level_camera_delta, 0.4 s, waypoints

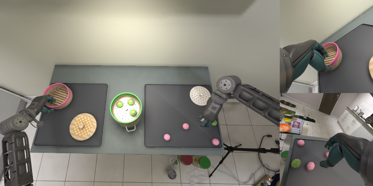R 345 695 128, 9 99 -6, -53 0 -85, 56, tips 15 11 125, 23 82 126, 6 82 125, -10 40 66. L -499 732 207, 0 99 15, -1 15 -99, 34, tips 15 -22 124, 21 -71 125, 4 -72 125, -13 -72 122. Base. Head 0 69. Camera 818, 0 93 36, 100 0 0

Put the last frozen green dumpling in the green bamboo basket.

R593552495501497499500t500500500i500500500m500501500r500500500 L500500500t500501500i500499500m500500500r501500500
